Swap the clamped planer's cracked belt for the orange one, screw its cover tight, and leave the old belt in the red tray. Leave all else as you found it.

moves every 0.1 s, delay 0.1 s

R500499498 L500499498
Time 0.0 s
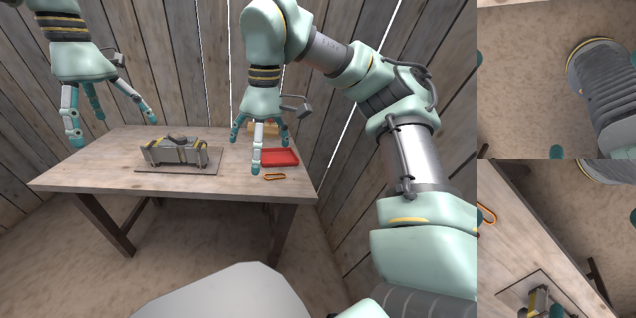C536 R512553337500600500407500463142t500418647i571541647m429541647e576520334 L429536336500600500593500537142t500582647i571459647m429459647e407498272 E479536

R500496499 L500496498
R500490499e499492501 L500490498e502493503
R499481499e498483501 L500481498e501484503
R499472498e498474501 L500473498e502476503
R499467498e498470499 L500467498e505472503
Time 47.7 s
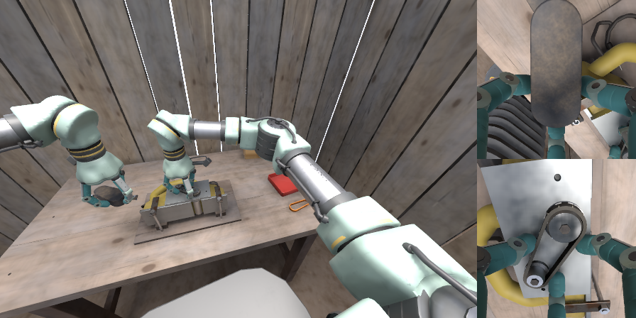C536 R453604349500600501463501407043t500470647i525515647m475515646e523549341 L412591329499600499480501598042t500529646i526485646m476486645e380529267 E479536

Ri494496497m506496497
Rt500511497i493495498m506495498 Li464524474m531519481
Ri496495499m503495499
hold
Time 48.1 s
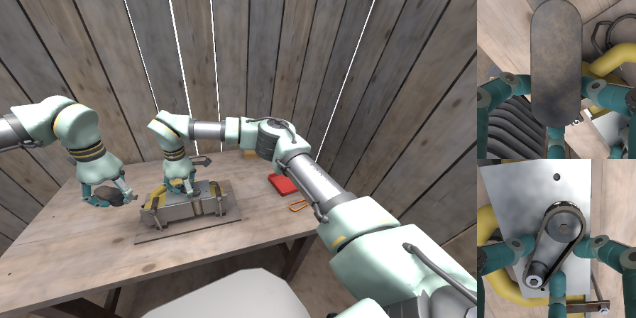C536 R453604349500600501463501407037t500469646i520514644m480513644e523549341 L412591329499600499480501598042t500529646i526485646m476486645e380529267 E479536

Rt500510497i498494499
Rm502495499
R501497498
R501492499
R503485499i499493499m501494499
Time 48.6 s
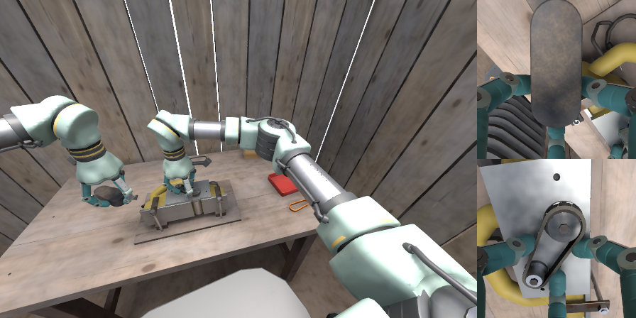C536 R453604349500600501463501407036t500469647i520513645m480513645e523549341 L412591329499600499480501598042t500529646i526485646m476486645e380529267 E479536

R511477502
R523473507
R540477514500495500500
R554486520500490500500
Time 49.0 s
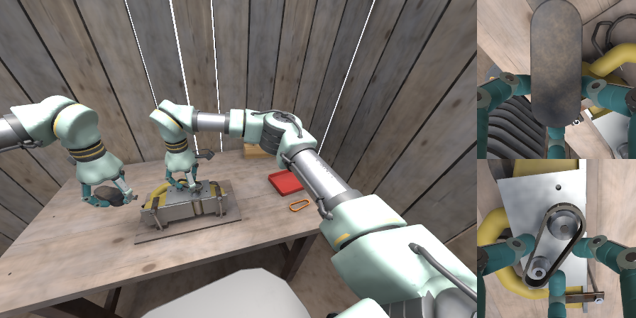C536 R457597350500600501463501407037t500470647i520513645m479513645e526544341 L412591329499600499480501598042t500529646i526485646m476486645e380529267 E479536

R563495523499487500500
R566500524499486500500
R566503523500487500500i500493498m500493499
R566504523500487500500
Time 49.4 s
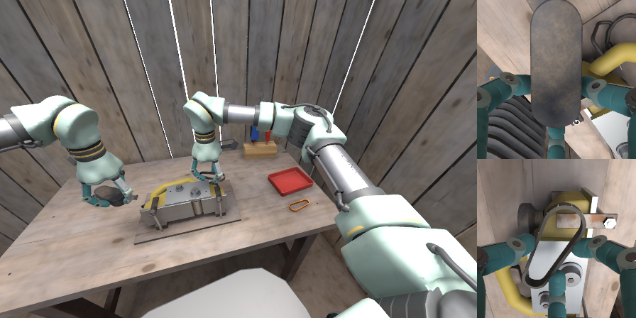C536 R477595358499600500477500403037t500469647i520513645m479513645e544542344 L412591329499600499480501598042t500529646i526485646m476486645e380529267 E479536

R565505523500488500500
R565505523500488500500
R565505523500488500500
R565505523500488499500
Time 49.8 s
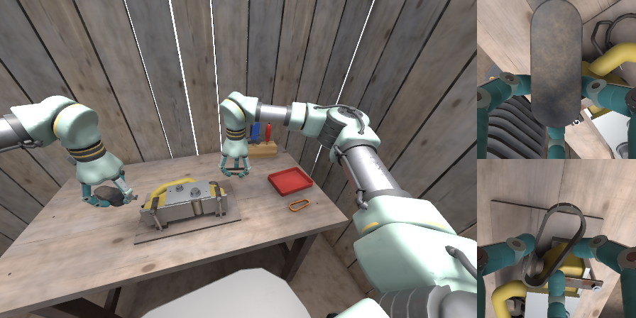C536 R500597367499600500492500400037t500469647i520513645m479512645e564542343 L412591329499600499480501598042t500529646i526485646m476486645e379529267 E479536

R565505523500488499500
R565505523500488499500
R565505523500488500500 Lt501471485i464524473m530519482
R564505523500488500500
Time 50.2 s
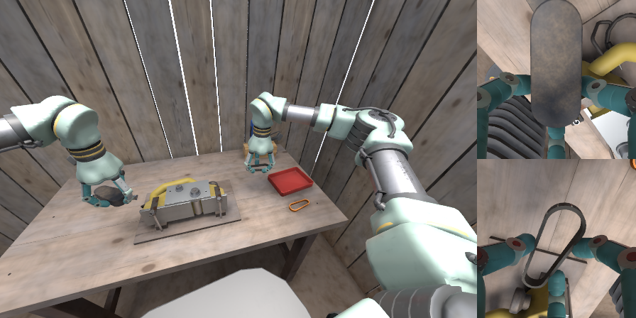C536 R522599375499600500506500400037t500469647i520513645m479512645e580542339 L412590329499600499480501598042t500529646i526485646m476486645e379529267 E479536

R564507523501488500500
R563510523501487500500
R562516522501486499500 L500499499
R558523521500486499500
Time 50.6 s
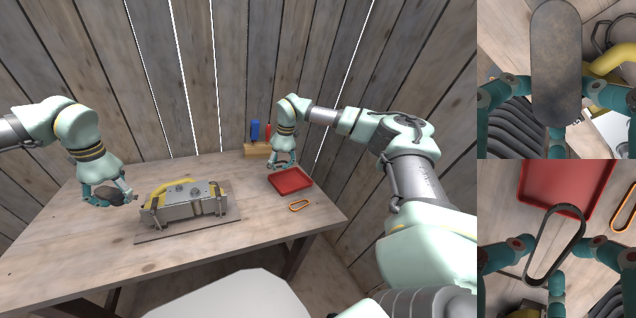C536 R544603384499600500521500402037t500469647i520513645m479512645e592543333 L412590329499600499480501598042t500530646i526485645m475487645e379529267 E479536

R550535517500490499500
R540543514
R526544508 Lt501470485i465525474m531517482
R514537504i501493500
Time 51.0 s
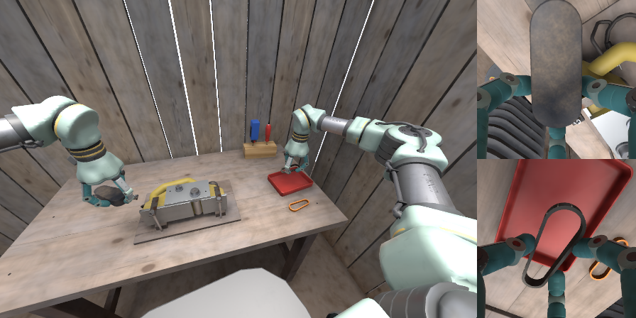C536 R560615390499600499531499405037t500469647i520513645m479512645e598549331 L412591329499600499480501598042t500530646i526485645m475487645e379529267 E479536

R505523500
hold
hold
hold
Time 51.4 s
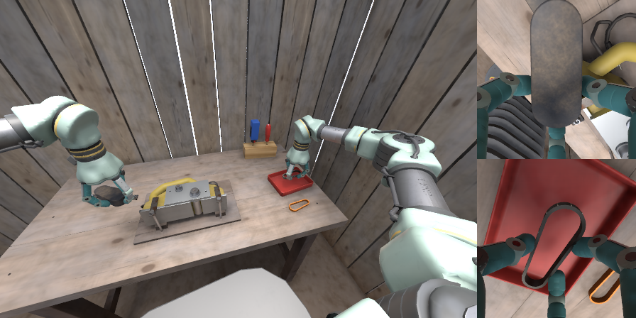C536 R563623391500600500531500405037t500469647i521513645m479512645e598554331 L412591329499600499480501598042t500530646i526485645m475486645e379529267 E479536

hold
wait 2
R498498498
hold
hold
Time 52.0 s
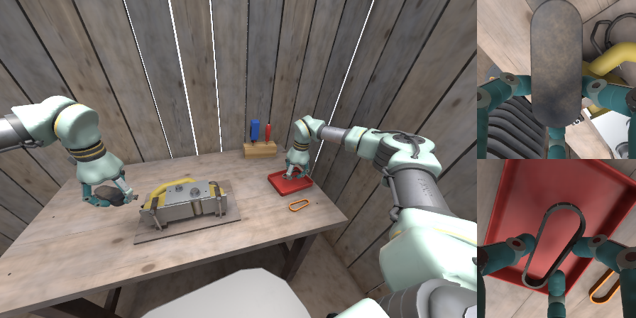C536 R563623391500600500531500405037t500469647i521513646m479512645e598554331 L412591329499600499480501598042t500530646i526485645m475486645e379529267 E479536

hold
R499498499
hold
R499500499
R500507499501499500500
R501515500
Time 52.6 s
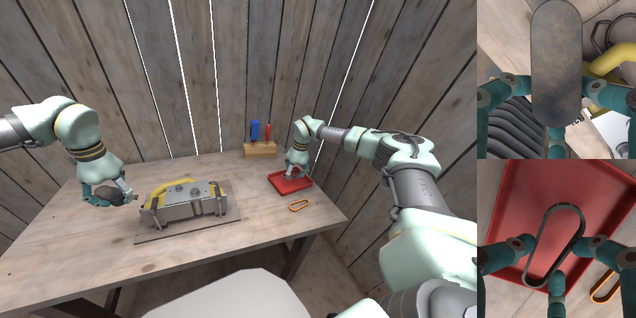C536 R562624391500600500531500405037t500469647i521513646m479512645e598554331 L412591329499600499480501598042t500530646i526485645m475486645e379529267 E479536

R501521499 Lt501470485i465525473m530517483
R501523499
R500520499
R500516499t500508497i499496498m500496499
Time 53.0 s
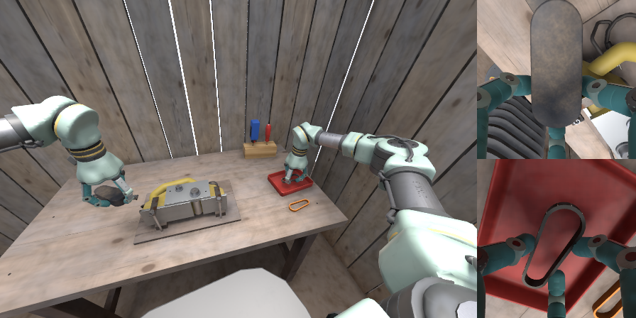C536 R563631392500600500532500405037t500469647i521513646m479512645e598557331 L412591329499600499480501598042t500530646i526485645m475486645e379529267 E479536

R499508499501500499500t500503499i500498500m500498500
R500503498t500499500i501500500m499500500
Rt500498500i503501500m498501500
Rt500497500i504502500m497502500
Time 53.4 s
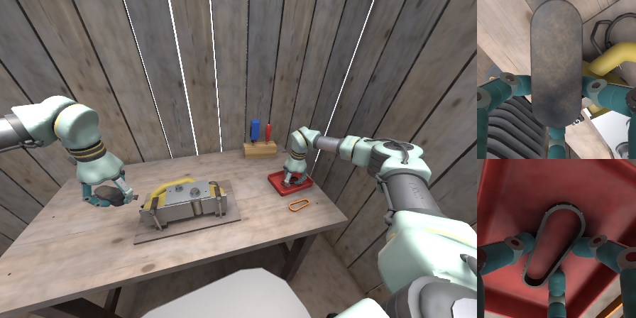C536 R563635392500600501532501405039t500467647i521513645m479513645e597559331 L412591329499600499480501598042t500530646i526485645m475486645e379529267 E479536

Rt500497500i505502500m495502500
hold
Rt500500499i505502501m495502501
Rt500501500i504502501m496502501
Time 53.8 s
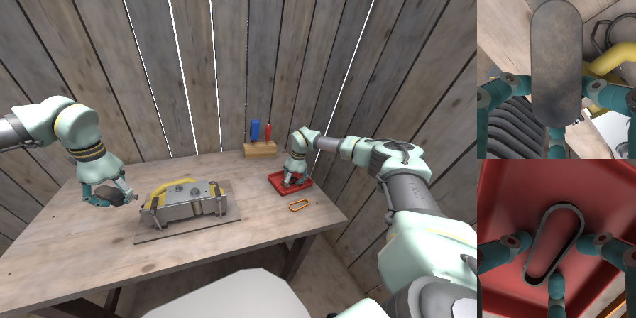C536 R563635392500600501532501405048t500464647i526515645m474515645e597559331 L412591329499600499480501598042t500530646i526485645m475486645e379529267 E479536

Ri504502501
Rm498502501
Rm498501501
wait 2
R499485499m499501500
R499472496t500505500i497498500m503498500
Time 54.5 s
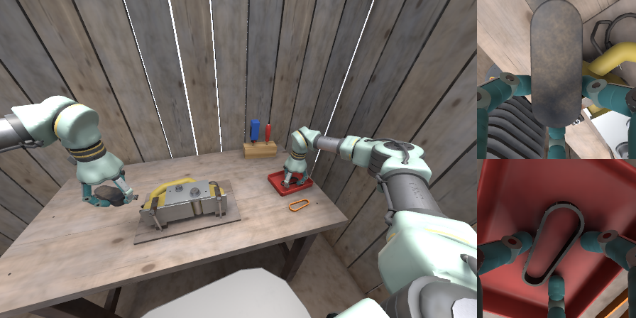C536 R563635392500600501532501405053t500465647i530517646m471517646e597559331 L412591329499600499480501598042t500530646i526485645m475486645e379529267 E479536

R501464481500498500500t500513500i490494500m510494500
R503466462500495500500t500513500i490494500m510494500
R505477444500492501500t500512500i490494500m510494500
R506489434499491501500t500506500i496498500m505497500 Li465526473m529516484
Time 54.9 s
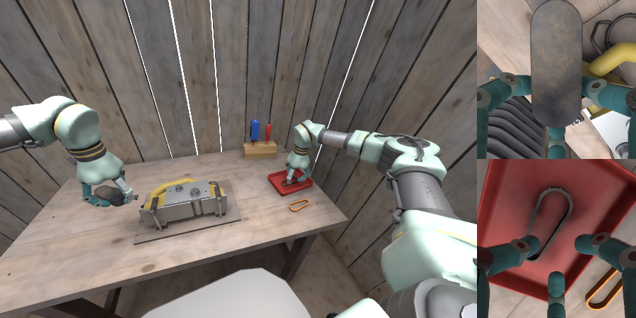C536 R563625387500600501534501406035t500476647i523513647m477513647e603554328 L412591329499600499480501598042t500530646i526485645m475486645e379529267 E479536

R507500431499490501500i496498500m505498500
R506507435499489500500t500503499i497498499m503498499
R504513448499492500500t500506497i492496497m507496497
R502516464t500500499i498499500m501499500
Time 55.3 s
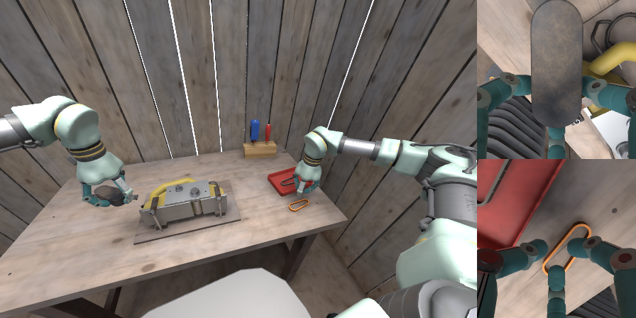C536 R565624365499600501545501411022t500482647i517510646m484510647e616554316 L412590329499600499480501598042t500530646i526485645m475486645e379529268 E479536

R500512480t500498501
hold
hold
hold
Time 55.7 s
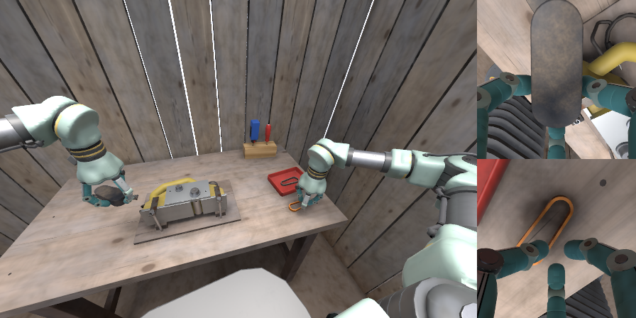C536 R566628356499600500548500412019t500482647i515509646m485508646e620556311 L412591330499600499480501598042t500530646i526485645m475486645e379529268 E479536

hold
R501507500
R502516500
R502520500
R501516499
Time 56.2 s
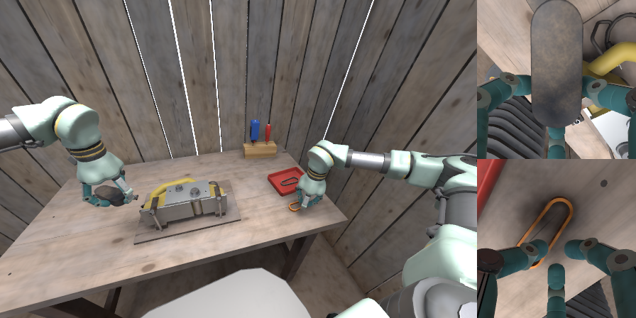C536 R567631356499600500548500412019t500482647i515509646m485509646e620557312 L412591330499600499480501598042t500530646i526485645m475486645e379529268 E479536

R500509499
hold
hold
Rt500505500i497498500m503498500
